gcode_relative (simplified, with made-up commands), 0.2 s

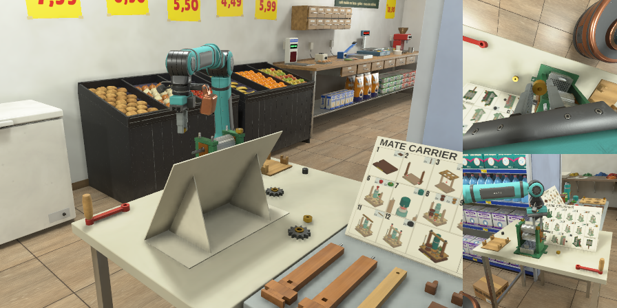R 598 -424 1047, 0 -1 -100, -78 63 -1, 27. Base. Camera 1889 -863 1401, -85 42 -31, 44 90 0

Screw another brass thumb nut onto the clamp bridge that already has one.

G91 G1 X-2.5 Y47.7 Z4.8 A-0.1 B0.0 C17.7 S0.4
